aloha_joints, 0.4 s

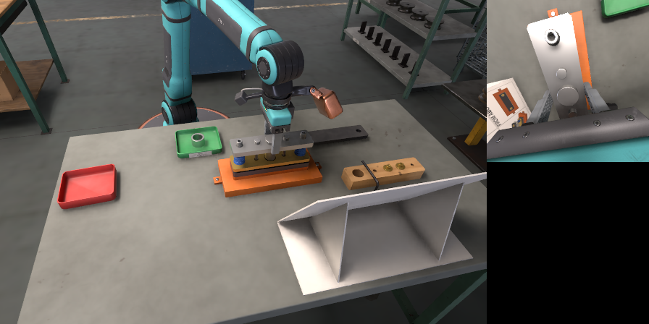R joints -37 10 90 0 81 -70, 617 415 126, -1 -1 -100, -96 -29 1, 58. Camera 1274 381 668, -72 -5 -69, -8 100 1
[-0.641, 0.166, 1.569, 0.001, 1.413, -1.222, 0.53]

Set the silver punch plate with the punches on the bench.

[-0.649, 0.142, 1.452, 0.002, 1.547, -1.214, 0.44]
